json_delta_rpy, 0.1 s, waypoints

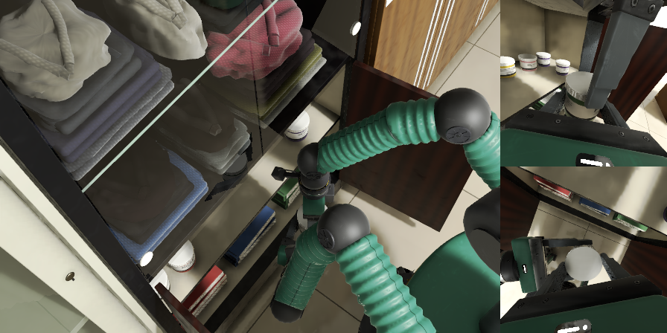R 478 -36 568, -1 0 -100, 58 -82 0, 77. L 479 -42 523, 36 -88 -31, -93 -37 0, 69. Base. Camera 156 454 1858, 36 -34 -87, -78 -62 -8

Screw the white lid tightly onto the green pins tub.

{"right": {"position": {"x": -0.7, "y": -0.9, "z": -2.0}, "rotation": {"roll": -0.4, "pitch": -0.3, "yaw": -40.7}, "grip": 0.61}, "left": {"position": {"x": -0.5, "y": -0.1, "z": 0.9}, "rotation": {"roll": 0.1, "pitch": 0.4, "yaw": 0.2}, "grip": 0.54}}
